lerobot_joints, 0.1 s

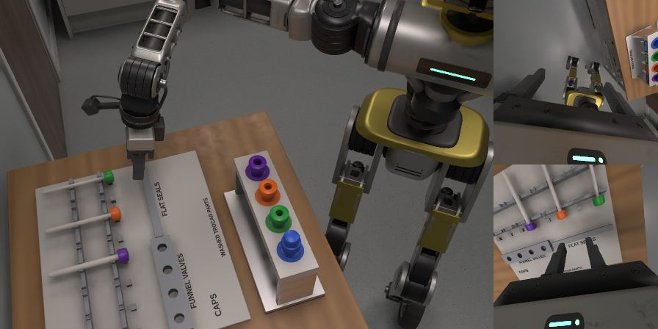R joints 75 96 -75 108 -97 82 -111, 360 -508 130, 17 -12 -98, -83 -55 -8, 37. L joints 151 40 -108 108 140 -99 64, 307 149 382, 0 0 -100, 0 -100 0, 110. Torso joints 422. Base. Camera 848 -81 910, -57 -23 -79, -37 93 0
{"right_j1.pos": 75.1, "right_j2.pos": 96.4, "right_j3.pos": -74.9, "right_j4.pos": 107.8, "right_j5.pos": -97.4, "right_j6.pos": 81.6, "right_j7.pos": -110.7, "right_grip.pos": 34, "left_j1.pos": 150.7, "left_j2.pos": 39.9, "left_j3.pos": -108.5, "left_j4.pos": 108.2, "left_j5.pos": 139.6, "left_j6.pos": -98.5, "left_j7.pos": 64.3, "left_grip.pos": 100, "t1.pos": 422.2, "forward.pos": 0.0, "left.pos": 0.0, "turn_left.pos": 0.0}

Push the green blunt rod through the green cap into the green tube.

{"right_j1.pos": 74.9, "right_j2.pos": 100.5, "right_j3.pos": -80.7, "right_j4.pos": 108.6, "right_j5.pos": -106.7, "right_j6.pos": 72.9, "right_j7.pos": -113.8, "right_grip.pos": 34, "left_j1.pos": 150.8, "left_j2.pos": 39.9, "left_j3.pos": -108.4, "left_j4.pos": 108.1, "left_j5.pos": 139.7, "left_j6.pos": -98.6, "left_j7.pos": 64.3, "left_grip.pos": 100, "t1.pos": 421.7, "forward.pos": -0.2, "left.pos": 0.0, "turn_left.pos": 0.0}
